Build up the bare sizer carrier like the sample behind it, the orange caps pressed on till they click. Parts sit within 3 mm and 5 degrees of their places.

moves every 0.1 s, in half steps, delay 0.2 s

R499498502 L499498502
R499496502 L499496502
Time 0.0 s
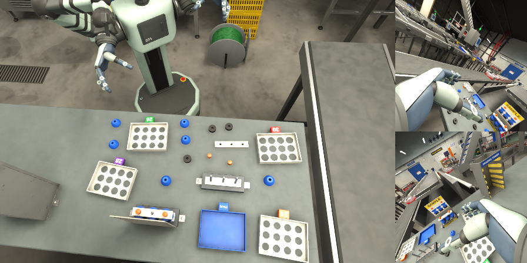C565 R430644366569530434428524435081t513490603i518589604m503590605r489590602e361630437 L503629421467514406406495532081t513510603i518411604m503411605r489410602e529641520

R499486502e501488498 L499486502e501488498
R497474501e501474498 L497472503e501474498
R497460503e501462498 L497460503e501462498
R499452504e502456501 L497452503e498456499
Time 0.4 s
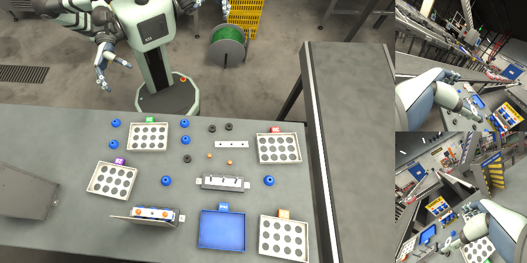C565 R430640365569530434428524435081t513490603i518589604m503590605r489590602e361627437 L502625421467514407406495532081t513510603i518411604m503411605r489410602e529638520

R499444502e504454501 L499446502e498454499
R499450502e502456501 L499450502e498456499
R499456502e501458498 L499456502e501458498
R499460502e501458498 L499458502e501460498
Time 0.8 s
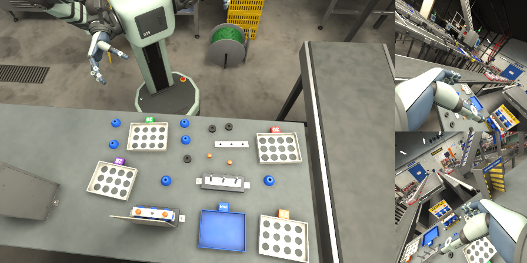C565 R430629366569530434428524435081t513490603i518589604m503590605r489590602e361618438 L503614421467514407406495532081t513510603i518411604m503411605r489410602e529628520

R497456501e501458498 L499456502e501458498
R497456503e501458498 L497456503e500458500
R499456504e501458498 L497458503e500458500
R499458502e503458499 L499458502e501458498
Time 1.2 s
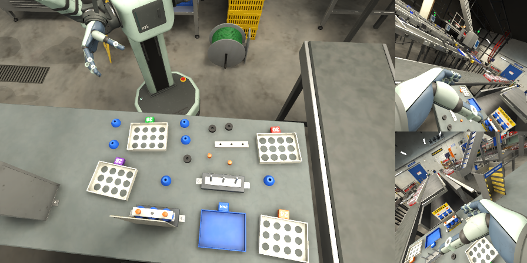C565 R430621366569530434428524435081t513490603i518589604m503590605r489590602e361609438 L503606421467514407406495532081t513510603i518411604m503411605r489410602e529619520

R499458502e503458499 L499458502e501460498
R499458502e501458498 L499458502e501460498
R499458502e501458498 L499458504e501458498
R497458501e501458498 L497458503e501458498
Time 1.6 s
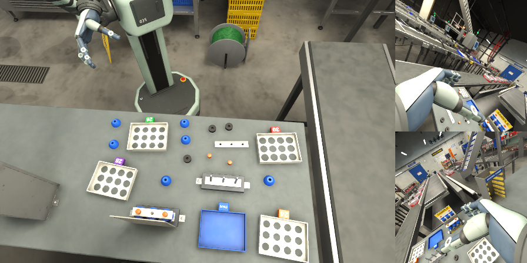C565 R430612366569530434428524435081t513490603i518589604m503590605r489590602e361600438 L503597421467514407406495532081t513510603i518411604m503411605r489410602e529610520

R497462503e499458497 L497462503e503460499
R499472504e499466496 L497474501e504466499
Re499482496 L499486502e504484499
hold
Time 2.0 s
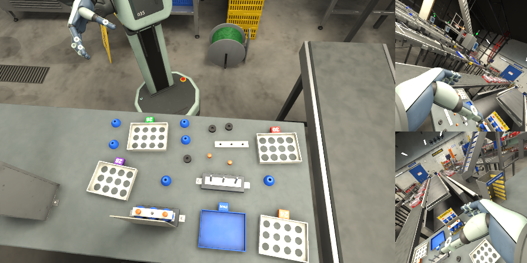C565 R430605366569530434428524435081t513490603i518589604m503590605r489590602e361591437 L502590421467514407406495533081t513510603i518411604m503411605r489410602e529602520

hold
R497496501
hold
hold
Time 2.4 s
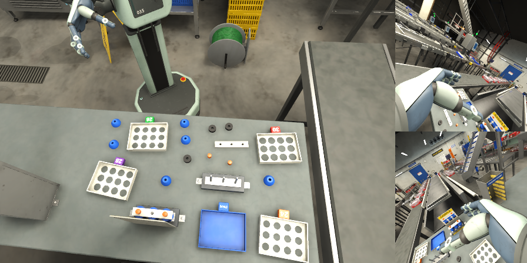C565 R430604365569530434428524435081t513490603i518589604m503590605r489590602e361591437 L503590421467514407406495532081t513510603i518411604m503411605r489410602e529601520

E510512
E528532
L499500502 E542549
E541548
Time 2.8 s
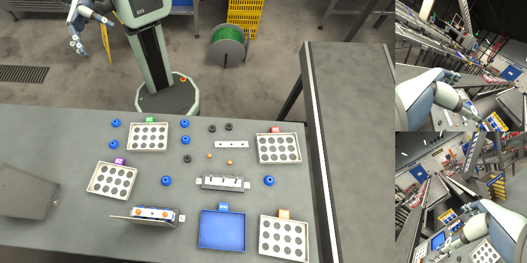C565 R430604366569530434428524435081t513490603i518589604m503590605r489590602e360591437 L502589421467514406406495532081t513510603i518411604m503411605r489410602e529601520

hold
hold
hold
hold
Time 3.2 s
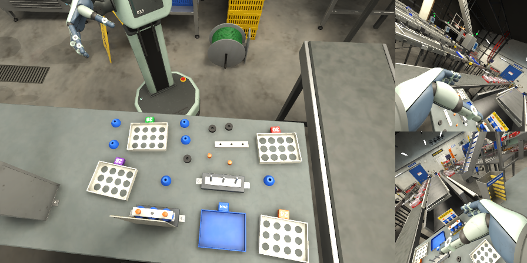C565 R430604366569530434428524435081t513490603i518589604m503590605r489590602e361591437 L503590421467514407406495532081t513510603i518411604m503411605r489410602e529601520

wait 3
B501501499
B505505494
B511512487
B518520480
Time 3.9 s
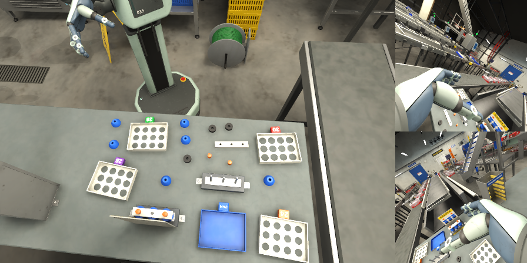C565 R429604365569530434427524435081t513490603i518589604m503590605r489590602e361591437 L502589420467514407406496533081t513510603i518411604m503411605r489410602e530601519

B525526474
B531532467
B536536461
B540540456
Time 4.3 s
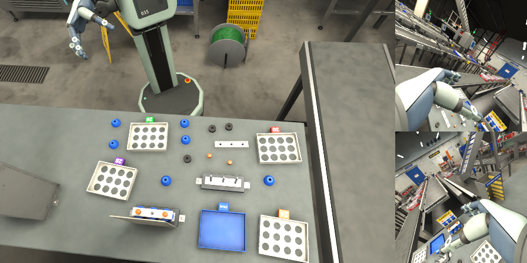C565 R431604362565530430424524440081t513490603i518589604m503590605r489590602e370591438 L508589412461514409408496539081t513510603i518411604m503411605r489410602e544602507

B544544452
B546547450
B549549448
B550550446
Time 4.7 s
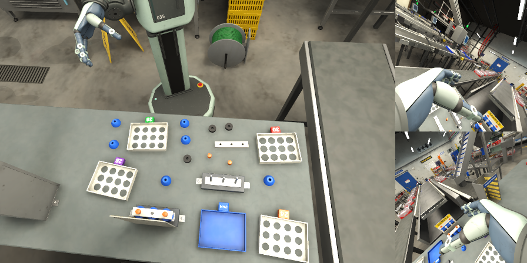C565 R436604353553530421415524452081t513490603i518589604m503590605r489590602e384591438 L519590391448514416415495552081t513510603i518411604m503411605r489410602e567602482

B551550445
B550549446
B548548449
B546546451
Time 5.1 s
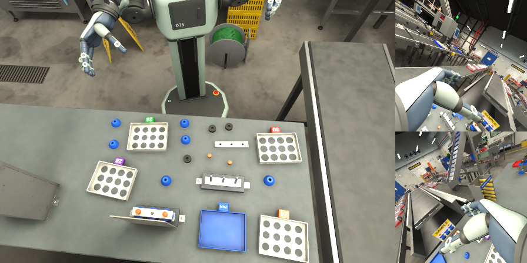C565 R439604344541530414409524465081t513490603i518589604m503590605r489590602e401591435 L527590370436513424423495564081t513510603i518411604m503411605r489410602e589601450

B542542454
B538538459
B533534464
B527528470
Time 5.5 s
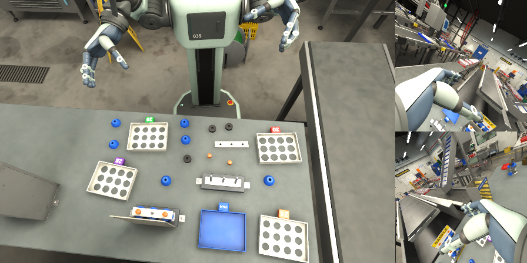C565 R441604334527530409405524479081t513490603i518589604m503590605r489590602e415591431 L532590346425513435434495575081t513510603i518411604m503411605r489410602e603601419

B521522476
B515516483
B509510490
hold
